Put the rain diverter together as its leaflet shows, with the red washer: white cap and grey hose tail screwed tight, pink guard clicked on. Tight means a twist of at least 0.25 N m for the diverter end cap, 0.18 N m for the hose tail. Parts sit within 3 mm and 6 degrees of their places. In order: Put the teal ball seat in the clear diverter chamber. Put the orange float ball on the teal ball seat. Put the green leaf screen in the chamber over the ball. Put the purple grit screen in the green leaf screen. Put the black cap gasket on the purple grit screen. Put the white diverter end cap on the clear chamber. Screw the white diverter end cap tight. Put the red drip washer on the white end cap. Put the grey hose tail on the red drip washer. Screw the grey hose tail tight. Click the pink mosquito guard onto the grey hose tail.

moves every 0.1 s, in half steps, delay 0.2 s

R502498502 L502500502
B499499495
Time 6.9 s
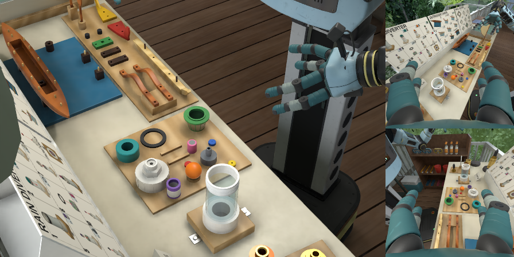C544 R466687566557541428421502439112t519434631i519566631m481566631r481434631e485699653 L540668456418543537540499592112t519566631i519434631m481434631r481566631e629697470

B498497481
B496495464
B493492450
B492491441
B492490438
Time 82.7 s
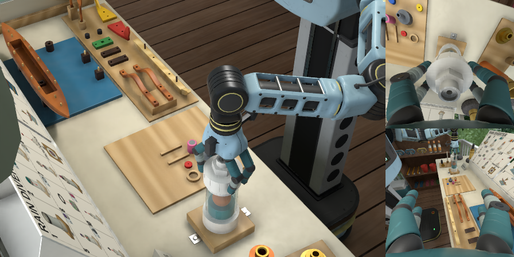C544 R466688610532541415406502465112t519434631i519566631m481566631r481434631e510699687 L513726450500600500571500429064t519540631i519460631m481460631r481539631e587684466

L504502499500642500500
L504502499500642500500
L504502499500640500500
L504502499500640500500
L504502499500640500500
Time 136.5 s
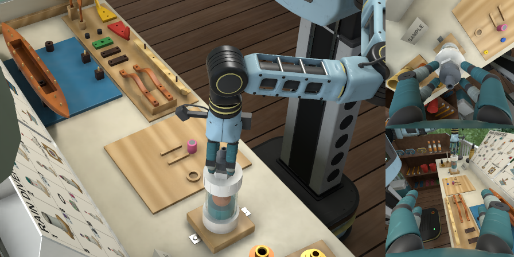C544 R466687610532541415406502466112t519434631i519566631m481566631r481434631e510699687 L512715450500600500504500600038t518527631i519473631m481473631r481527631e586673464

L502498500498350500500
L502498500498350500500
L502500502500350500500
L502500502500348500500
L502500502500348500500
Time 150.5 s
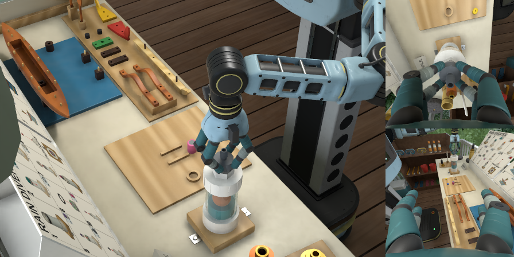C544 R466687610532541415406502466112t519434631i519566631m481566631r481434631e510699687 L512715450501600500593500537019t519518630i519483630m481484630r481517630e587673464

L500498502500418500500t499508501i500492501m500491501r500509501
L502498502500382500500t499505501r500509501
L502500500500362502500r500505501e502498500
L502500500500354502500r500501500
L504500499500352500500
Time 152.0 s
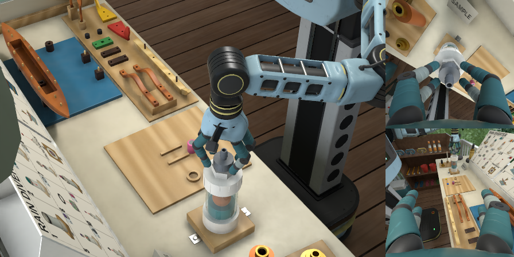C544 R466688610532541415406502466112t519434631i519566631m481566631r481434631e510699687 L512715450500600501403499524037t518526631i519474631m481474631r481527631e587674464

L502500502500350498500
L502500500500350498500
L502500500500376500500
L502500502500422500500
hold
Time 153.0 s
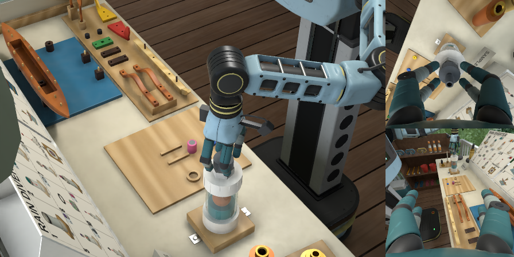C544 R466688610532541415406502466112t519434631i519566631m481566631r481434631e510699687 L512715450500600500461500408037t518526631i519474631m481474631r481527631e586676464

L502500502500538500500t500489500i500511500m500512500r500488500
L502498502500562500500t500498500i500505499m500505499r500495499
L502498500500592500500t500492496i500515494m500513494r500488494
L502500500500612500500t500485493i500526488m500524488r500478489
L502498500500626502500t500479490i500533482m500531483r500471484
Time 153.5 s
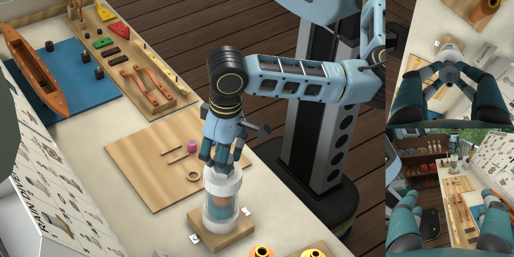C544 R466688610532541415406502466112t519434631i519566631m481566631r481434631e510699687 L512715450500600500450500413023t518519631i519480632m481482632r481518631e586675464

L502496500500630502500m500529484
L502496500500632502500r500474486
L502496500500632502500
L502496498498632502500
L502496498498632502500
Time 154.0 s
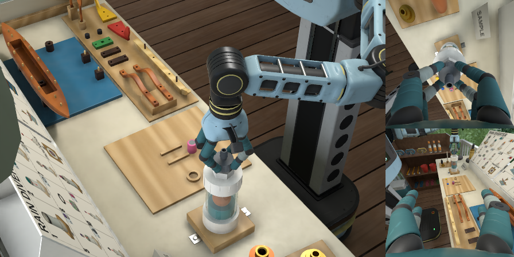C544 R466687610532541415406502465112t519434631i519566631m481566631r481434631e510699687 L512716450500600500402500478018t519516629i519482630m481485630r481514629e586674464

L502496498498634500500
L500496498500630500500
L500496498500618500500
L500496498500602502500
L500496498500584502500
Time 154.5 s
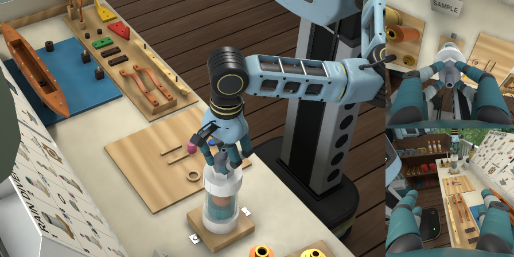C544 R466687610532541415406502465112t519434631i519566631m481566631r481434631e510699687 L513716450500600500426500567018t519516629i519483630m481485630r481514629e587674464

L500496498500570502500
L500496500500560500500
L500496500500556500500
L498496500500556500500
L498496500500556500500
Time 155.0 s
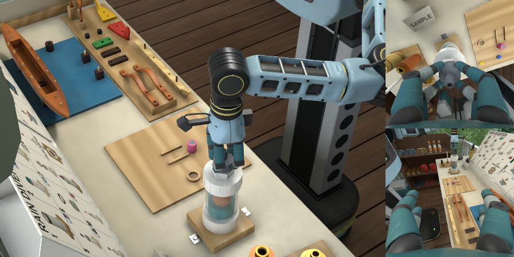C544 R466687610532541415406502465112t519434631i519566631m481566631r481434631e510699687 L513716450500600500487500599017t520516629i519483630m481485630r481514629e587674464

L498496500500556500500
L498496500500554500500
L498496500500544502500t498482492i501530483m501526485r501474486
L498496500500534502500
L498496502500526500500i501530483m501525486r501474486
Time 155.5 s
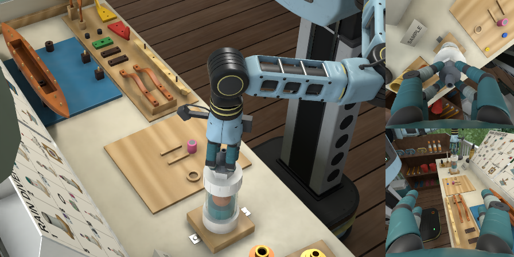C544 R466687610532541415406502465112t519434631i519566631m481566631r481434631e510699687 L513716450501600500526500597018t520516629i519483630m481486629r481514629e587673464

L498496502500522500500
L500498502500494500500
hold
Li501530483m501525486r501474486
Li501530483m501525486r501474486
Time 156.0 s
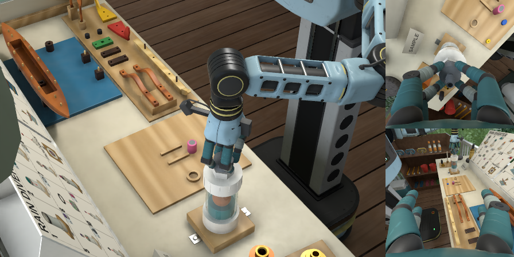C544 R466687610532541415406502465112t519434631i519566631m481566631r481434631e510699687 L513716450501600501541499591017t520516629i519483630m481486629r481515629e587673464

Li501530483m501525486r501475486
Lt499491496i501516493m501513494r501486494
Lt501500500i500501500m500499500r500501500
L500496502t500502500i500498500m500498500r500502500
Lt500504500i500496500m500496500r500503500
Lt499508500i500492500m500491500r500508500
L500496502t499509501i500491501m500489501r500511501
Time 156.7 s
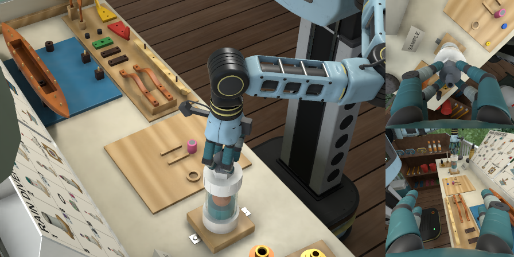C544 R466687610532541415406502466112t519434631i519566631m481566631r481434631e510699687 L513716450500600501536499593022t520519630i519481630m481483630r481517630e587673464

L502478502500498502500t499506501r500511501
L502450502t499502501i500497501m500495501r500505501
L500424510501494506500
L492406530501488512500
L484424557500482518500
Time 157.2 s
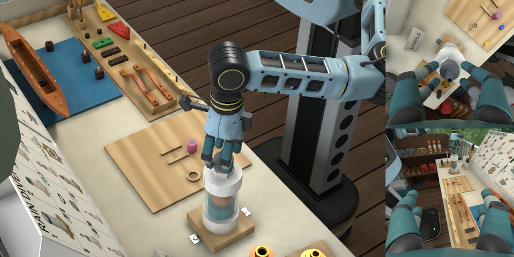C544 R466688610532541415406502466112t519434631i519566631m481566631r481434631e510699687 L513711450499600501536500593039t519527631i519472631m481473631r481528631e587672464

L476464585501478524500
L470508603502476526500
L467540610502476528500
L468558612502476528500
L468566612504476528500
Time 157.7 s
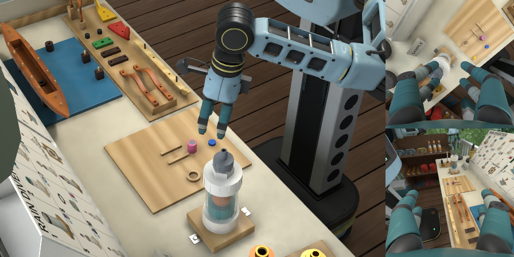C544 R466688610532541415406502465112t519434631i519566631m481566631r481434631e510699687 L508702464485599499522504597039t519527631i519472631m481472631r481528631e589670463

L468568612507476529500
L468568612507478529500
L469572609507478529500
L472582603506480527500
L475592592506480527500
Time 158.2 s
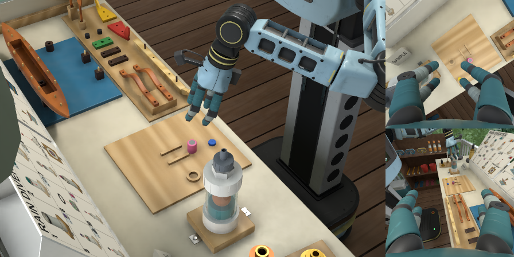C544 R466688610532541415406502465112t519434631i519566631m481566631r481434631e510699687 L501714484468595497506505600039t519527631i519472631m481472631r481528631e590677464

L479604581506482527500
L486610565506482525500
L491614549503484522500
L495604532502488518500
L500586518501492512500
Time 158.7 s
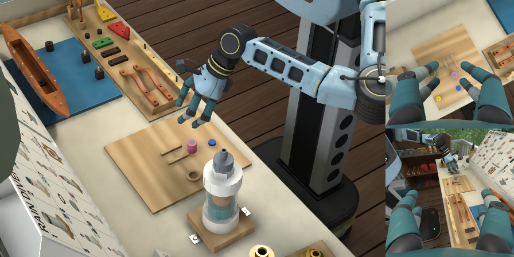C544 R466688610532541415406502465112t519434631i519566631m481566631r481434631e510699687 L495733502452588494490502600039t519527631i519472631m481472631r481528631e587688467

L502560510500496508500e506524509
Le503510503
L502514502
hold
hold
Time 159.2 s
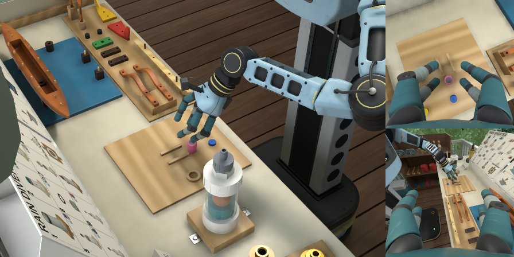C544 R466688610532541415406502466112t519434631i519566631m481566631r481434631e510699687 L494749506445583491484500599039t519527631i519472631m481472631r481528631e588696470

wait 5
L503500497
hold
hold
hold
hold
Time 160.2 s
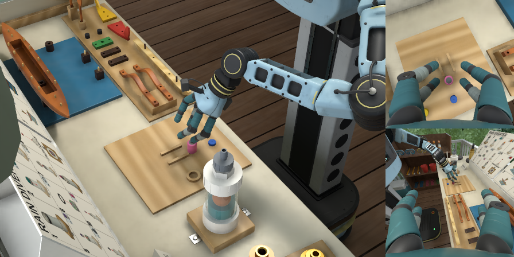C544 R466688610532541415406502465112t519434631i519566631m481566631r481434631e510699687 L494749506445583491484500599039t519527631i519472631m481472631r481528631e588696470

L502522500
L503546497
L503560497
L503558495500500502500
L503540497
hold
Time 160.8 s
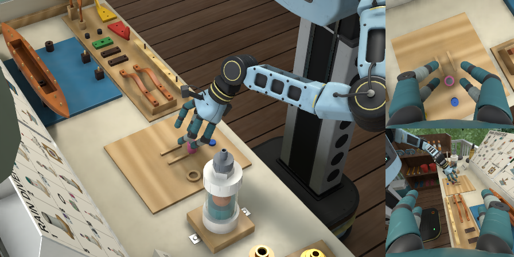C544 R466688610532541415406502466112t519434631i519566631m481566631r481434631e510699687 L494754506445583491484500599039t519527631i519472631m481472631r481528631e588698470

hold
hold
hold
hold
hold
L502500500t500489500i500512500m500512500r500488500
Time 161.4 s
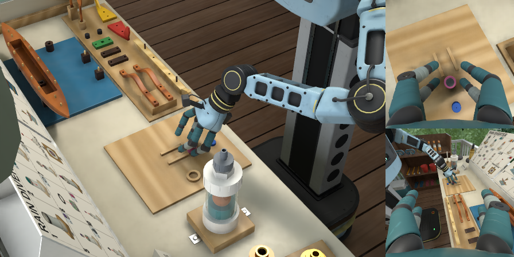C544 R466688610532541415406502465112t519434631i519566631m481566631r481434631e510699687 L494760506445583491484500599039t519527631i519472631m481472631r481528631e589700471

hold
Lt500493500i500508500m500508500r500492500
Lt500494498i500510497m500509497r500490497
Lt500489495i500519492m500519492r500481492
Lt500484493i500526487m500527487r500473487
L502496500t500489495i500518490m500525488r500475488
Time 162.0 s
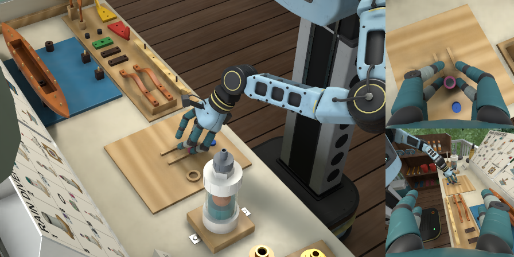C544 R466688610532541415406502465112t519434631i519566631m481566631r481434631e510699687 L494760506445583491484500599017t519517631i519484631m481482631r481519631e588700471

L502488500t500497499i500506497m500520491r500480491
L503460497500498500500t500503501i500496501m500511496r500490496
L506430490500496498500t500509503i500488504m500502499r500498499
L512406471502488498500
L521394448501480496500t500501501i500498501m500510497r500490497
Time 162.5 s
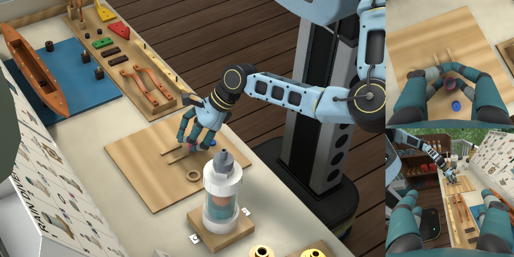C544 R466688610532541415406502465112t519434631i519566631m481566631r481434631e510699687 L494759506445583491484500599000t519509627i519497626m481483630r481517630e589699471

L529392428501474496500t500491496i500512494m500519492r500481492
L533394417501470496500t500483492i500524487m500529485r500471485
L535398410501466496500i500520489
L535398408502464498500t500495498i500508496m500524489r500476489
L535398408500464498500t500501501i500499501m500514495r500486495
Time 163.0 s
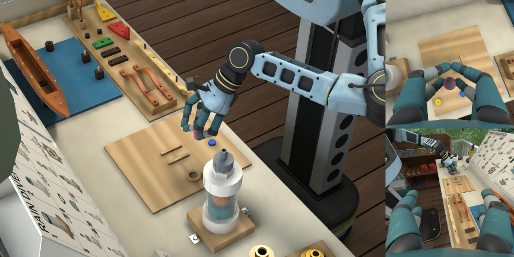C544 R466688610532541415406502465112t519434631i519566631m481566631r481434631e510699687 L498738495448584485471500596000t519508627i519497625m481483630r481517630e593690467

L535398408500464498500t500508503i500489504m500505499r500495499
L537398408500464498500t500509504i500487505m500502500r500498500
L536398406498464500500t500504501i500493502m500506498r500494498
L537398408498464500500t500494498i500507497m500516494r500484494
L537398408497464503500t500486494i500519490m500525488r500475488e520460498
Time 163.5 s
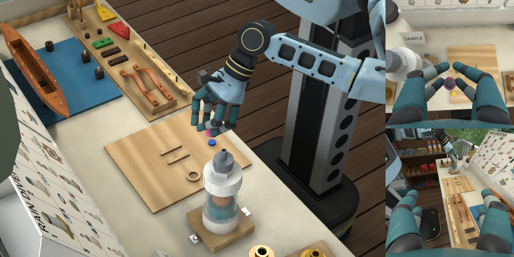C544 R466688610532541415406502465112t519434631i519566631m481566631r481434631e510699687 L505717476455585473448500586009t519515629i519490628m481482631r481518631e601680464

L535404408497466503500t500487494i500520490m500527487r500473487
L534420413497468503500t500493497i500512494m500525488r500475488
L526462435497474503500t499500500i500502500m500517493r500484493
L517500459t500506503i500492504m500507498r500493498
L510518479498490500500t500509503i500488504m500502499r500498499
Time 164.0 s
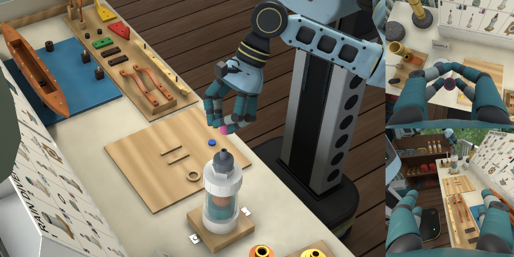C544 R466688610532541415406502465112t519434631i519566631m481566631r481434631e510699687 L512697456462584462429500571000t519508627i519497625m481484630r481517630e605673464

hold
Lt500500499i500500499m500509497r500490497
Lt500491497i500512495m500518493r500482493
Lt500484493i500523488m500528486r500472486
Lt500485493i500521488m500530484r500470484
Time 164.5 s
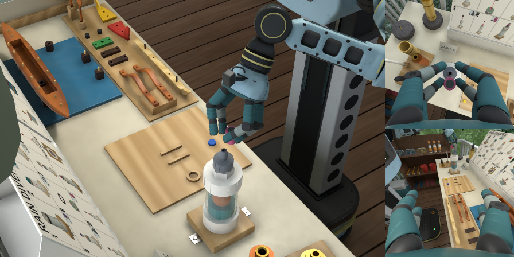C544 R466688610532541415406502466112t519434631i519566631m481566631r481434631e510699687 L514698451464583458424500565013t518516630i519487629m481482630r481518630e606672464

Lt500493497i500510495m500525488r500475488
Lt500501500i500501500m500516493r500484493
Lt500507503i500491504m500506498r500494498
Lt500509504i500487505m500502500r500499500
Lt500505502i500492503m500506498r500495498
Lt500495498i500505498m500515494r500486495
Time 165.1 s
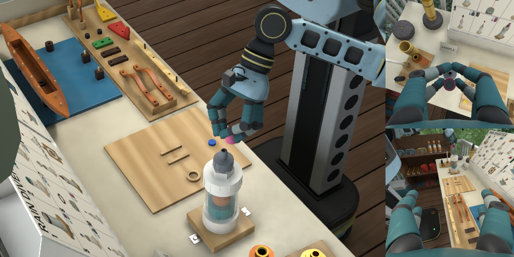C544 R466688610532541415406502465112t519434631i519566631m481566631r481434631e510699687 L514698451464583458424500565000t518511628i519496626m481483630r481517630e606672464

L497500497t500487494i500517491m500524489r500477489
L489500486500502502500i500518491m500524489r500476489
L483504479i500510494m500522489r500477489
L483506479t500501500i500500501m500514494r500486494
L488508484t500507503i500490504m500504499r500496499
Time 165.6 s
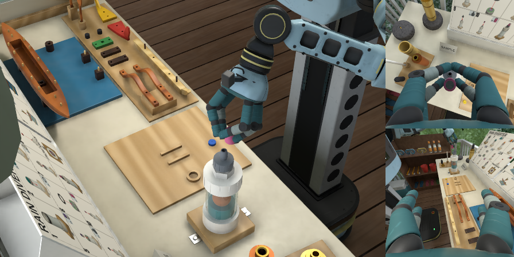C544 R466687610532541415406502466112t519434631i519566631m481566631r481434631e510699687 L513698450464583458424500565000t518508627i519497625m481484630r481517630e606673464

L494508491498500500500t500509504i500488505m500501500r500498500
L499508496t500504502i500493503m500505499r500494499
L502508500t500495498i500507497m500515494r500485494
L502514502t500487494i500518491m500523489r500476489
L502522502r500478489
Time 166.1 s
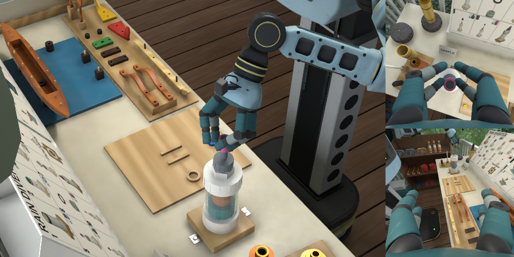C544 R466688610532541415406502466112t519434631i519566631m481566631r481434631e510699687 L510700447463583458424500565012t518516630i519487629m481483631r481518631e604674464

L502530502t500495498i500509496m500521491r500479491
L502532500t500502501i500498501m500512495r500488495
L502530500t500508503i500489504m500502499r500498499
L502522502t500508503i500488504m500501500r500499500
L502514502t500504501i500494502m500505498r500495498
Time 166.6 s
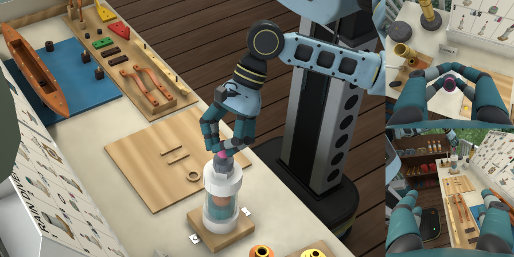C544 R466688610532541415406502466112t519434631i519566631m481566631r481434631e510699687 L510705447463583458424500565000t518509627i519496625m481484630r481516630e605675464

Lt500495498i500507497m500514495r500486495
Lt500487494i500519491m500524489r500476489
Lt500484493i500523488m500529485r500471485
Lt500490495i500515492m500527486r500473486
Lt500497499i500504498m500519492r500481492
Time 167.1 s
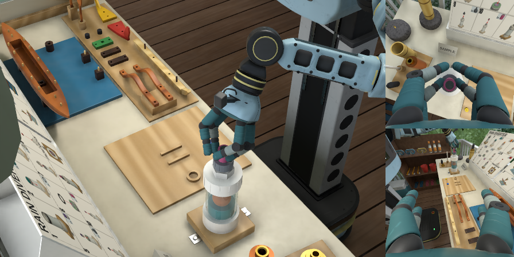C544 R466688610532541415406502466112t519434631i519566631m481566631r481434631e510699687 L510707447463583458424500565000t518510627i519495626m481484630r481516630e605675464

Lt500504502i500495502m500510497r500491497
Lt500509504i500487505m500502500r500499500
hold
Lt500501500i500499501m500510497r500490497
Lt500491496i500513494m500519492r500482492
Lt500487494i500519491m500524489r500477489
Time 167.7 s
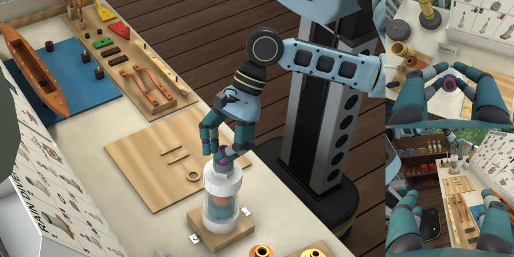C544 R466688610532541415406502466112t519434631i519566631m481566631r481434631e510699687 L510707447463583458424500565008t518514629i519490628m481483631r481517630e605675464

Li500514493m500523489
L505496503t500498499i500504498m500518492r500482492
L505494503t500504502i500494502m500509497r500492497
Lt500509504i500488505m500502500r500499500
L503494503t500508503i500489504m500502499
Lt500499500i500499500m500510496r500490497
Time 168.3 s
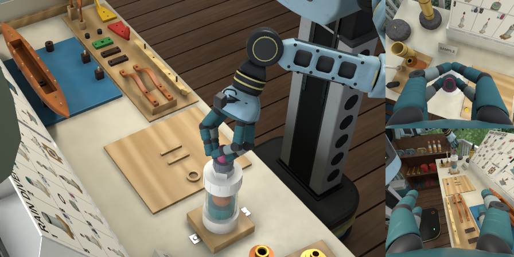C544 R466688610532541415406502466112t519434631i519566631m481566631r481434631e510699687 L510707447463583458424500565000t518509627i519497625m481484630r481516630e605675464

L502496502t500491496i500512494m500519492r500481492
Lt500486494i500519490m500525488r500475488
Li500515493m500523489r500477489
Lt500498499i500504498m500518492r500482492
Lt500505502i500495503m500509497r500491497
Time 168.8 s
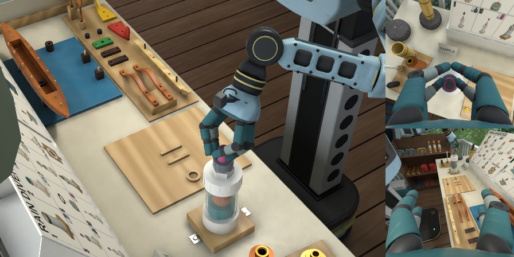C544 R466688610532541415406502466112t519434631i519566631m481566631r481434631e510699687 L510707447463583458424500565000t518508627i519496625m481484630r481516630e605675464

Lt500509503i500488505m500501499r500499499
hold
Lt501500500i500499500m500509496r500491496
Lt500491497i500512495m500518493r500482493
Lt500484493i500523488m500528486r500472486
Lt500486493i500520488m500529485r500471485
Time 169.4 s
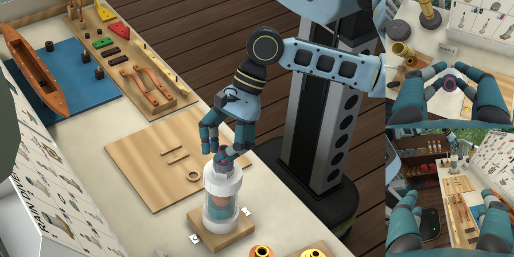C544 R466688610532541415406502466112t519434631i519566631m481566631r481434631e510699687 L510707447463583458424500565012t519516630i519487629m481483630r481518630e605675464

Lt500494497i500510494m500524488r500476488
L503494503t500509502i500492502m500507497r500493497
Lt500526505i500468506m500483501r500516501
Lt500532504i500462506m500473501r500526501
Lt500526502i500467504m500472501r500528501
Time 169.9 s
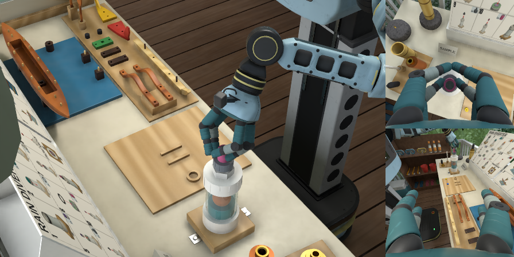C544 R466687610532541415406502466112t519434631i519566631m481566631r481434631e510699687 L510707447463583458424500565002t519513628i519494626m481483630r481517630e605675464

L502496500m500484500r500516500
L502484500
L502456502m500499500
L503434516t499500500i500499500
L507424541t500499500
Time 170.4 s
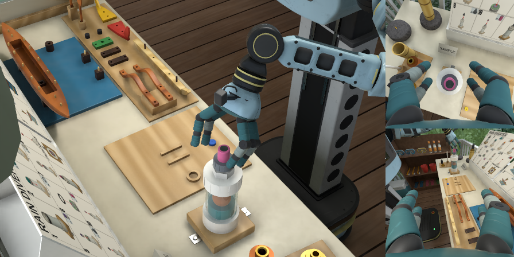C544 R466688610532541415406502465112t519434631i519566631m481566631r481434631e510699687 L510706447463583458424500565070t519543631i519457631m481457631r481543631e605675464

L509430568
L509446588
L510462590
L509476576
L508486556
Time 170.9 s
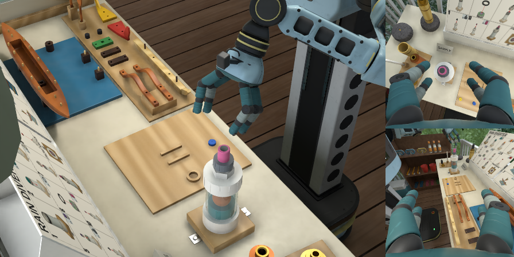C544 R466688610532541415406502465112t519434631i519566631m481566631r481434631e510699687 L511692458463583457424500565070t519543631i519457631m481457631r481543631e602672463

L507492531
hold
hold
L502500502
hold
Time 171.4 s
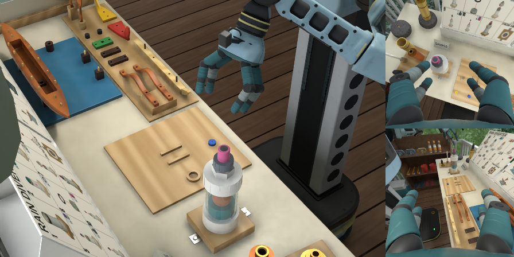C544 R466688610532541415406502465112t519434631i519566631m481566631r481434631e510699687 L512689467463583458424500565070t519543631i519457631m481457631r481543631e598672463

hold
hold
hold
hold
hold
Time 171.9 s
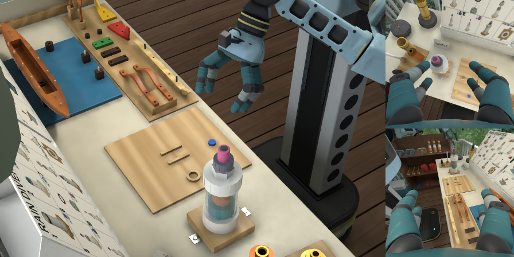C544 R466688610532541415406502465112t519434631i519566631m481566631r481434631e510699687 L512689467463583458424500565070t519543631i519457631m481457631r481543631e598672463

hold
hold
hold
hold
hold
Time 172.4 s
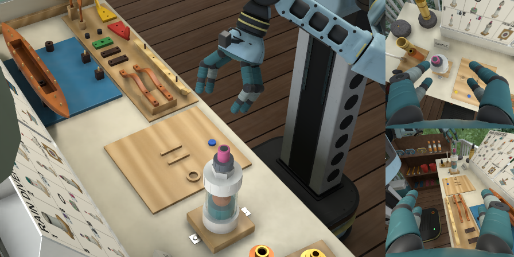C544 R466688610532541415406502465112t519434631i519566631m481566631r481434631e510699687 L512689467463583458424500565070t519543631i519457631m481457631r481543631e598672463

done
